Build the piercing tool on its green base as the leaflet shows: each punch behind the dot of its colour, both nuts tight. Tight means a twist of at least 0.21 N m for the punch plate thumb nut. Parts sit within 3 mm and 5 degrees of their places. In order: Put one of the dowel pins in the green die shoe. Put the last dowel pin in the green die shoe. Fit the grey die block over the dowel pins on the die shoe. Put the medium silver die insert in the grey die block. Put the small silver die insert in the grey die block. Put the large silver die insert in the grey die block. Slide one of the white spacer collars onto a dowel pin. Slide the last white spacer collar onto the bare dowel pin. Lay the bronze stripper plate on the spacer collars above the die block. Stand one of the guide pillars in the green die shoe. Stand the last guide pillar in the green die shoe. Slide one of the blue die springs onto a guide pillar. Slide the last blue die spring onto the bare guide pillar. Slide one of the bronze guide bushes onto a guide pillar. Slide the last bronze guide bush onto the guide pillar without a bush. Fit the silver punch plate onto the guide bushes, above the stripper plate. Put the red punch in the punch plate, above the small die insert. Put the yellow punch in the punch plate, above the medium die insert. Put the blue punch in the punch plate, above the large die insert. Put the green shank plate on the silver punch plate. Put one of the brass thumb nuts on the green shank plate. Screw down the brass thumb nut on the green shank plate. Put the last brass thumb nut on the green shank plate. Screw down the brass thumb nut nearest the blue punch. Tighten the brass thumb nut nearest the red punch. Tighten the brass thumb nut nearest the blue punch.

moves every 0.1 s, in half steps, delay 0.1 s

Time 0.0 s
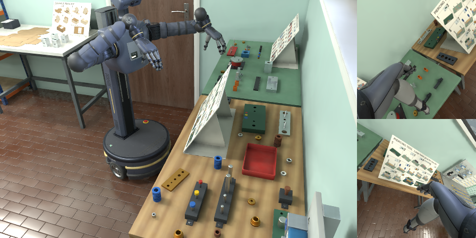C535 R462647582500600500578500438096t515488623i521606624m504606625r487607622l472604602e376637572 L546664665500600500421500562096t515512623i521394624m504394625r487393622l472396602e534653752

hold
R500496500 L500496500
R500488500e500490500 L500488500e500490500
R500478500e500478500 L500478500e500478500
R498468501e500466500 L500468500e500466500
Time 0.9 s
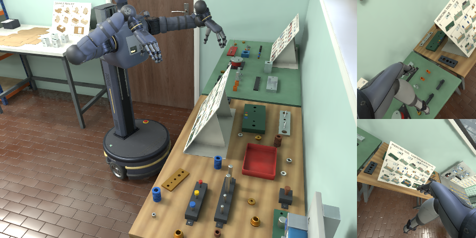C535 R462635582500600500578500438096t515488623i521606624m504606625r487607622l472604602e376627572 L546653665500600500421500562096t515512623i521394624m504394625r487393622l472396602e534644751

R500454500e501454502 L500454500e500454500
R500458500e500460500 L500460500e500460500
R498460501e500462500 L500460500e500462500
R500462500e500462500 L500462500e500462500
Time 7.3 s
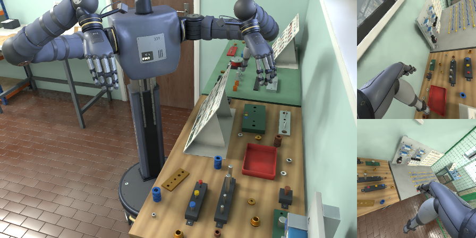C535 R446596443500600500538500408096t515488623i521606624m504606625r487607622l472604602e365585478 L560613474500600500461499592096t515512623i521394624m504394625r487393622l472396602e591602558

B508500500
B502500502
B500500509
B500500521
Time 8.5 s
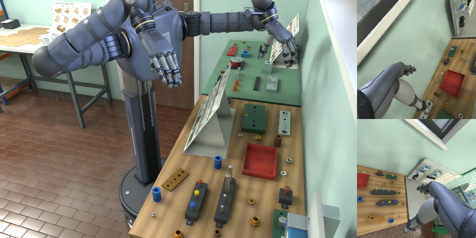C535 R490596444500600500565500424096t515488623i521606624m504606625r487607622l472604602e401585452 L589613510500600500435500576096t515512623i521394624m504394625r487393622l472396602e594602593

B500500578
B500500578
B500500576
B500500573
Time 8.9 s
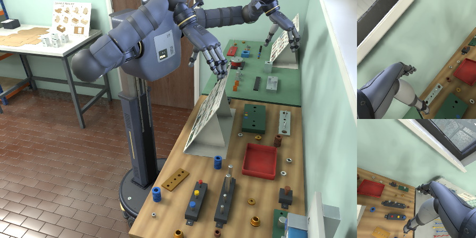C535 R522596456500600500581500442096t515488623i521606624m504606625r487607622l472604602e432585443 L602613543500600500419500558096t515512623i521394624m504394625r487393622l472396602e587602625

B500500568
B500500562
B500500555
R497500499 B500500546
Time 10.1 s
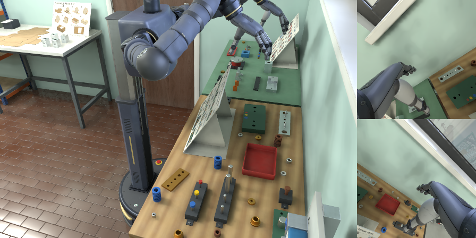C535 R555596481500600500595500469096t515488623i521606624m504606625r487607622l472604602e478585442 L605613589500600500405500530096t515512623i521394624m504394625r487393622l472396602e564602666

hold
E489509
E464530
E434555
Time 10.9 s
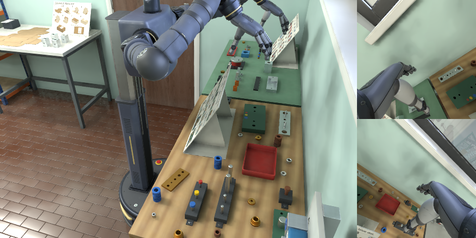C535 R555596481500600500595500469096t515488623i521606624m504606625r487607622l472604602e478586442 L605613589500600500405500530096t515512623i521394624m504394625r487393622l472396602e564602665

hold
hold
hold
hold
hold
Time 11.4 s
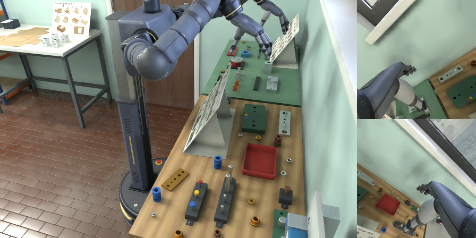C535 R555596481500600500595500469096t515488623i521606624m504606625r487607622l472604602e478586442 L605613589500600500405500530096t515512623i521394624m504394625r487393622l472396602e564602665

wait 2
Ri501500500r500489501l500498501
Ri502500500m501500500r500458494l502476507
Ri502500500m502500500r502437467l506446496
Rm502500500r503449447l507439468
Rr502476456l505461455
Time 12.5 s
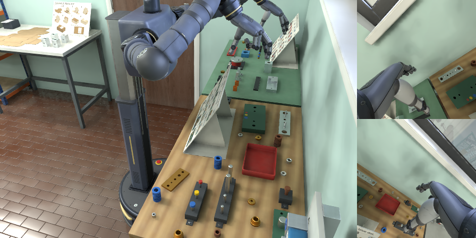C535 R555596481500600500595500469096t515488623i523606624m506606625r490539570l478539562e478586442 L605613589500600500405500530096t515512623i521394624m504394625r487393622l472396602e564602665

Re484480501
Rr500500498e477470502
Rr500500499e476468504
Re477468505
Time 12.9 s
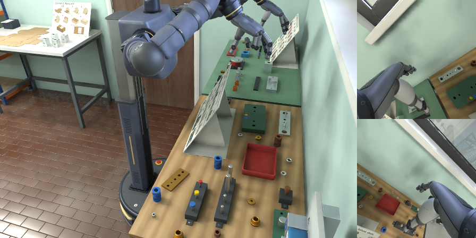C535 R556596481500600500595500469096t515488623i523606624m506606625r490540567l479539560e476582442 L605613589500600500405500530096t515512623i521394624m504394625r487393622l472396602e564602665

Re477470505
Re479470507
Re483478505
hold
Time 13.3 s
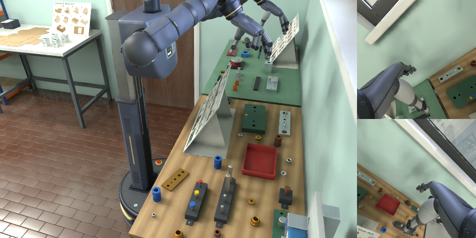C535 R556596481500600500595500469096t515488623i523606624m506606625r490540566l479539560e471575443 L605613589500600500405500530096t515512623i521394624m504394625r487393622l472396602e564602665

hold
hold
R506516486500498500500t500503501i501494501m500497500 L497506511500508500500
R512536469500494500500t500511501i501485501m500488500 L491516525500516500500
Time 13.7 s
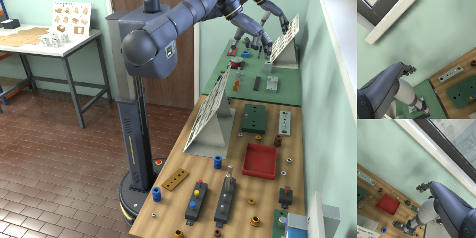C535 R556596481500600500595500470096t515488623i523605624m506606625r490540566l479539560e470574444 L605613589500600500405500531096t515512623i521394624m504394625r487393622l472396602e564602665

R517556454499490499500t500512501i500486501m500488500 L485524539500524500500
R521570444500486497500t500512500i500489500m500488500 L482530548500532500500
R520580437500486497500t500511500i500489500m500488500e474546484 L482532553500536500500
R517582434500486497500t500513500i500489500m500488500e471540486 L482534556500536500500
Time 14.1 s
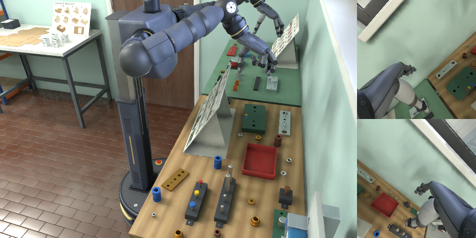C535 R560609470501600500598499478074t515502624i524589626m506592625r490540566l479539560e467582440 L602619598500600500413500550096t515512623i521394624m504394625r487393622l472396602e557606676

R510584435500484497500t500514500i500489500m500488500 L480534555500536500500
R504586438499484496500t500512500i500488500m500488500 L480534555499538501500
R499588438499484496500t500510500i500488500m500488500 L480534555499538501500
R493590440500484497500t500509500i500492500m500488500 L482534556500536500500
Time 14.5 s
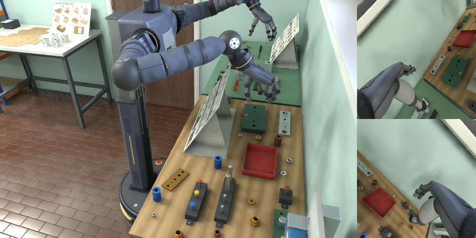C535 R562626458502600500599498488046t515516624i524576626m506579625r490540566l479539560e461591438 L598625608500600500428500570096t515512623i521394624m504394625r487393622l472396602e545609689

R486590442500484497500t500509500i500494500m500495500 L482534556500536500500
R480590444500484497500t500503500m500495500 L482534556500536500500
R472590447500484497500t500504500 L480534555500536500500
R466588450500486497500t500502499i500498499m500498499 L480534555501538501500
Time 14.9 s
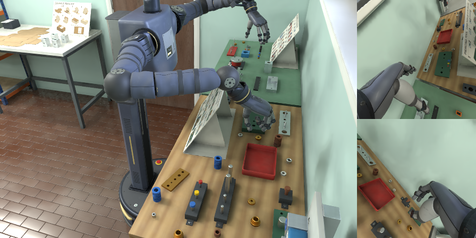C535 R559648443504600500600496502026t515525624i524566626m506567626r490540566l479539560e454599437 L594634622500600500453500588096t515512623i521394624m504394625r487393622l472396602e532608698

R460588452500486497500t501509498i499495499m500496499r500500498l500500498 L482534556501538501500
R456588456500484497500t500502500i500499500m500499500r500500499l500500499 L482536556500536500500
R449586460500484497500t500505499i500498499m500497499r500500499l500500499 L482534553500534500500
R443584463499484499500t499497501i500503500m500501500r500500501l500500501 L483530549500534500500
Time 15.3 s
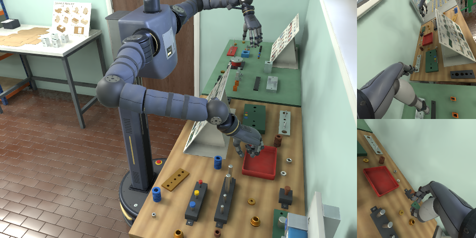C535 R550668433506600501599494514018t516531624i523563625m506564625r490540565l479539559e447604437 L589642634500600500480500598096t515512623i521394624m504394625r487393622l472396602e524605702

R439582464499484499500 L486524538500526500500
R441582467500486497500m500502501 L491516525501516501500
R453582476500490497500 L497508511501508501500
R467580482499492499500
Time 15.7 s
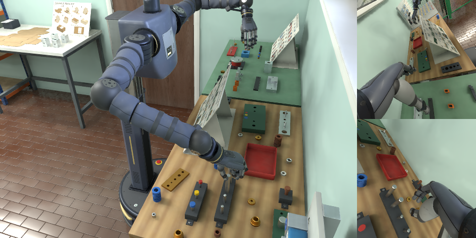C535 R537686426507600502597492524022t515529624i523565625m506565625r490540566l479539559e442607438 L587646642500600500496500600096t515512623i521394624m504394625r487393622l472396602e521604703

R483566491e523508495 L500500500
R494546497500498500500
R500522500
hold
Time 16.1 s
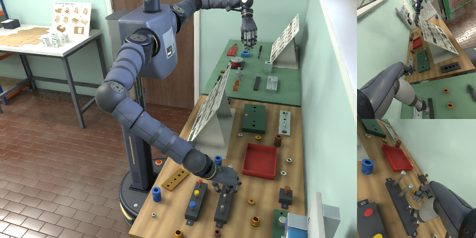C535 R534699424508600502596492527022t515528624i523565625m506566625r490540566l479539559e446609437 L587646642500600500497500600096t515512623i521394624m504394625r487393622l472396602e521604703

hold
hold
hold
R499518499
R497534497
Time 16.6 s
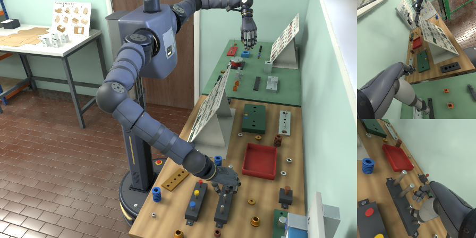C535 R534699424508600502596492527022t515528624i523565625m506566625r490540566l479539559e446609437 L587646642500600500497500600096t515512623i521394624m504394625r487393622l472396602e521604703

R497538500
R499532501
R500518500
hold
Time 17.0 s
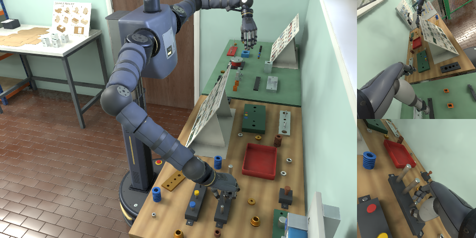C535 R533707424508600502596492527022t515528624i523565625m506566625r490540566l479539559e449612437 L587646642500600500497500600096t515512623i521394624m504394625r487393622l472396602e521604703

hold
Rt500504500i500497500m500496500 L500500500
Rt500505500m500495500
Rt500505500i500496500m500495500
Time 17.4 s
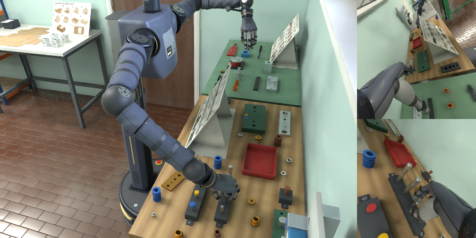C535 R533707424508600502596492527019t515530624i523564625m506564625r490540566l479539559e450612437 L587646642500600500497500600096t515512623i521394624m504394625r487393622l472396602e521604703

Rt500504500i500496500m500495500
Rt500504500m500495500
Rt500504500i500496500m500495500
Rt500504500i500496500m500495500
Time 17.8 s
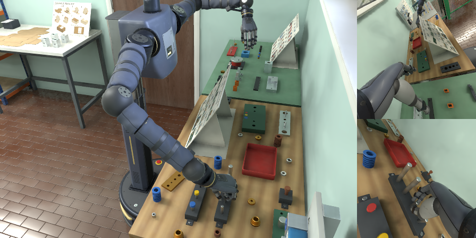C535 R533707424508600502596492527008t515535624i523560625m506557625r490540566l479539559e450612437 L587646642500600500497500600096t515512623i521394624m504394625r487393622l472396602e521604703

Rt500504500i500496500m500495500
Ri500496500m500495500
Rt500502499i500499500m500499499
Rt500507498i499498499m500498498r500501498l500500499
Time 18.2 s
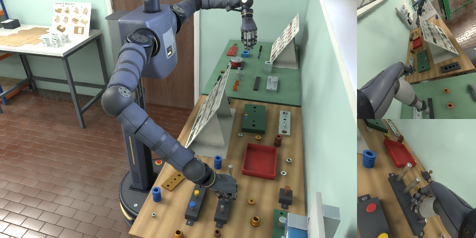C535 R533707424508600502596492527002t515537625i524556626m506553626r490540566l479539559e450612437 L587646642500600500497500600096t515512623i521394624m504394625r487393622l472396602e521604703

Rt501508497r500500497l501500497
Rt501508498i499496499m500497499
Rr500500497
Rt500506498i499495498m500497499r500500497l500500498
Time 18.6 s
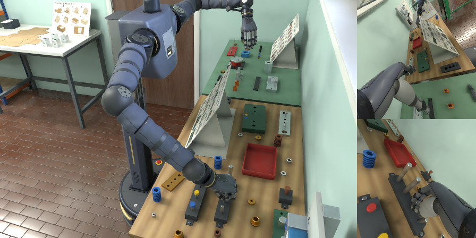C535 R533707424508600502596492527001t515539624i523557626m506553625r490540563l479539557e450612437 L587646642500600500497500600096t515512623i521394624m504394625r487393622l472396602e521604703

Rl500500498
Rr500500497l500500498
R500496500l501501498
R500478500
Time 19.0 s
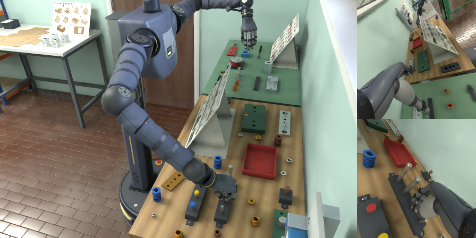C535 R533707424508600502596492527000t515539624i523557625m506552625r490540560l479539555e450612437 L587646642500600500497500600096t515512623i521394624m504394625r487393622l472396602e521604703

R500458500r500501498l500501498
R499454501
R499460501
R500476500r499502499l500501500
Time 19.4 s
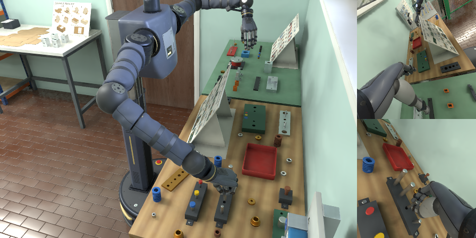C535 R533699424508600502596492527000t515539624i523557625m506552625r490541558l479540552e446610437 L587646642500600500497500600096t515512623i521394624m504394625r487393622l472396602e521604703

hold
R500500500
hold
R500496500
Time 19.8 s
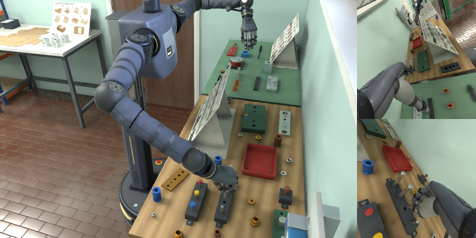C535 R533697424508600502596492527000t515539624i523557625m506552625r490542557l478541552e445609438 L587646642500600500497500600096t515512623i521394624m504394625r487393622l472396602e521604703

R506478503
R515462510500496500500
R545466527500492500500
R574480543501488501500
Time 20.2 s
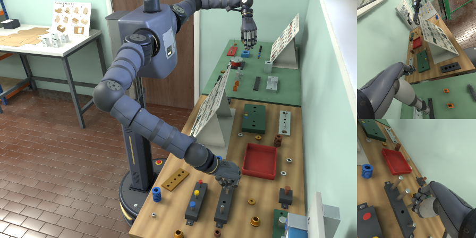C535 R536692425508600502595492529000t515539624i523557625m506552625r490542557l478541552e444608438 L587646642500600500497500600096t515512623i521394624m504394625r487393622l472396602e521604703

R593492552501484501500
R596498555500484500500
R592500559500482500500e589504504
R589498562499482499500
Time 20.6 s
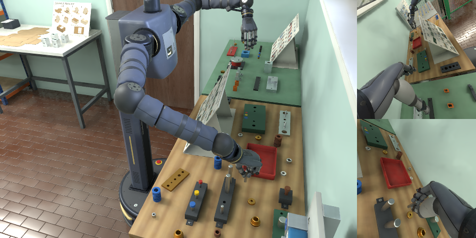C535 R553690436507600504592492538000t515539624i523557625m506552625r490542557l478541552e459610437 L587646642500600500497500600096t515512623i521394624m504394625r487393622l472396602e521604703

R587498563499484499500
R584500569500482500500
R582500574500480500500
R576500577500482500500e583508529
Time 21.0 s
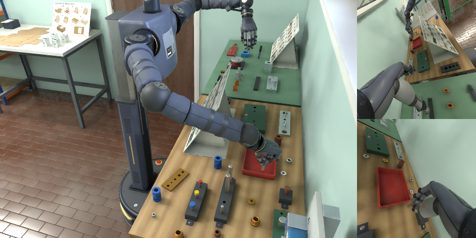C535 R575690452506600505585493553000t515539624i523557625m506552625r490542557l478541552e479612440 L587646642500600500497500600096t515512623i521394624m504394625r487393622l472396602e521604703

R570500582499482499500e578502533
R566498587499480499500e571506537
R558500591500480500500e572508542
R551500595500480500500
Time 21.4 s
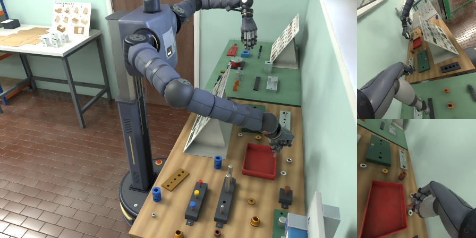C535 R590690470505600505576493565000t515539624i523557625m506552625r490542557l478541552e496613447 L587646642500600500497500600096t515512623i521394624m504394625r487393622l472396602e521604703

R547498599500480500500
R538500601500480500500
R530498604499480499500e550502544
R524498604499480499500e550496547
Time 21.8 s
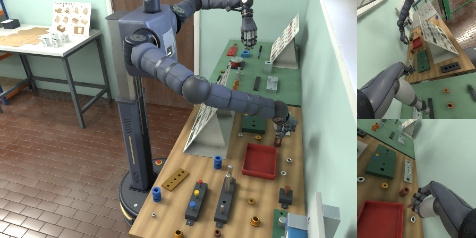C535 R600690493504600506565493576000t515539624i523557625m506552625r490542557l478541552e510616457 L587646642500600500497500600096t515512623i521394624m504394625r487393622l472396602e521604703

R518498607500480500500e545500548
R511500608500480500500e543506548
R504500609501480499500e538502546
R497500610501482499500
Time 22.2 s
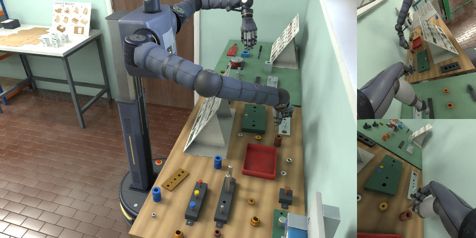C535 R603690516503600506552494585000t515539624i523557625m506552625r490542557l478541552e520616468 L587646642500600500497500600096t515512623i521394624m504394625r487393622l472396602e521604703

R492498607500482500500
R486500607500482500500
R482500608500482500500e528496547
R477500607500482500500e528494550
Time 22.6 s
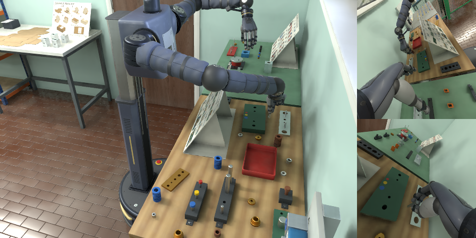C535 R601691541502600506540493591000t515539624i523557625m506552625r490542557l478541552e527616478 L587646642500600500497500600096t515512623i521394624m504394625r487393622l472396602e521604703

R475498604500484500500e524494549
R470502602500484500500i499495498m500499499e524500552
R472520590500486500500e518512551
R480538572501490499500
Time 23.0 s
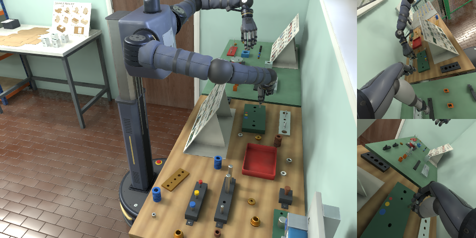C535 R596691561501600506529494595000t515539624i523557625m506552625r490542557l478541552e533615489 L587646642500600500497500600096t515512623i521394624m504394625r487393622l472396602e521605703

R489544541501494499500
R494538514
R500522500
R499508499
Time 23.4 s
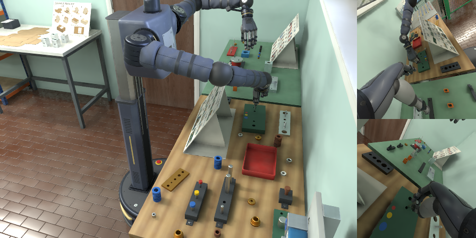C535 R593700571501600507524493597000t515539624i523557625m506552625r490542557l478541552e534622497 L587646642500600500497500600096t515512623i521394624m504394625r487393622l472396602e521604703

hold
R500500500
hold
hold
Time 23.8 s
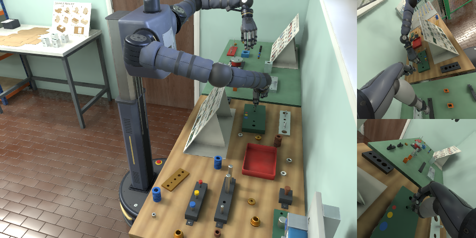C535 R593700571501600507524493597000t515539624i523557625m506552625r490542557l478541552e534623497 L587646642500600500497500600096t515512623i521394624m504394625r487393622l472396602e521604703

hold
R499502499
R499506499
R500508500
R500508500
